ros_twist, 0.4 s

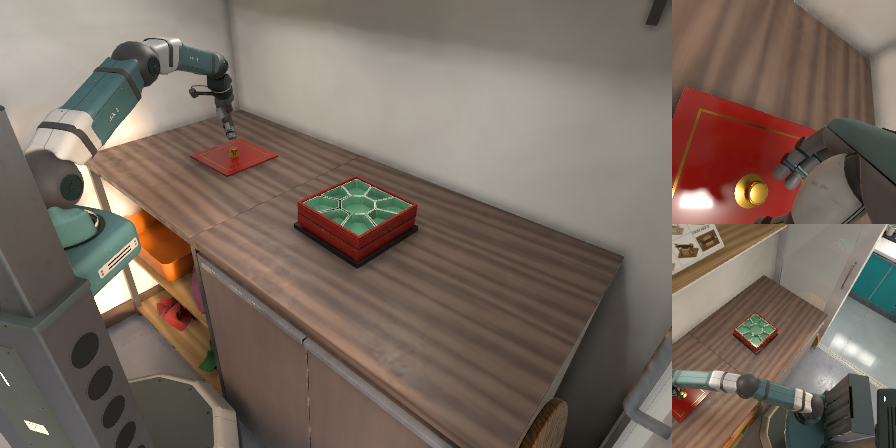R 755 -4 82, -26 -31 -91, 83 42 -38, 40, tips 15 19 124, 21 74 125, 4 74 125. Base. Camera -480 -671 640, 81 20 -56, 24 -97 1

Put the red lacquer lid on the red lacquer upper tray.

twist: {linear: {x: 0.002, y: -0.001, z: -0.066}, angular: {x: 0.00, y: 0.00, z: 0.00}}
gripper: {position: 0.039}
thumb: {thumb_x: 0.000, thumb_y: 0.000, thumb_z: 0.000}
index: {index_x: 0.000, index_y: 0.000, index_z: 0.000}
middle: {middle_x: 0.000, middle_y: 0.000, middle_z: 0.000}
cmd_vel: {linear: {x: 0.000, y: 0.000}, angular: {z: 0.000}}
